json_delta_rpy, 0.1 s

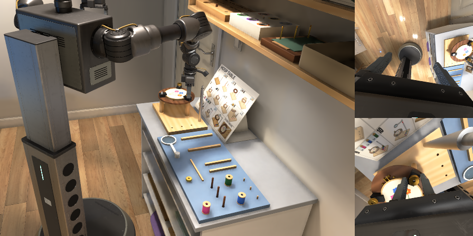R 588 -277 159, 0 0 -100, -84 -54 0, 34. L 420 222 499, 0 0 -100, 42 -91 0, 110. Base. Camera -809 -1058 930, 74 45 -50, 54 -84 5

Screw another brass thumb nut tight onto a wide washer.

{"right": {"position": {"x": -0.3, "y": 0.8, "z": -0.2}, "rotation": {"roll": 0.0, "pitch": 0.0, "yaw": 0.2}, "grip": 0.00}}
